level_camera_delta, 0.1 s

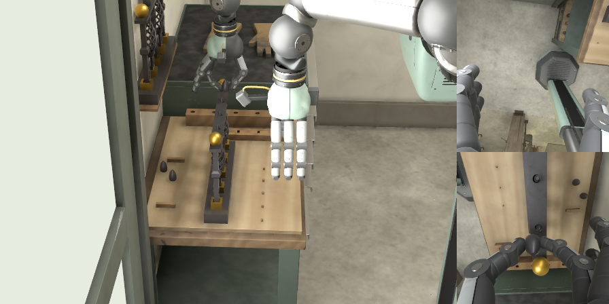R -15 892 1789, 0 100 0, -100 0 4, 14, tips 0 -17 144, 23 78 145, 0 15 146, -23 79 145. L 105 757 1237, 0 100 0, 3 0 100, 126, tips 0 76 145, 23 -74 147, 0 -74 147, -23 -74 147. Base. Camera 2025, 0 52 85, 100 1 0

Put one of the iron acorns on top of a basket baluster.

R492501498500503501486t500515494i500500500m500477489r500500500 L500500500 B500500500
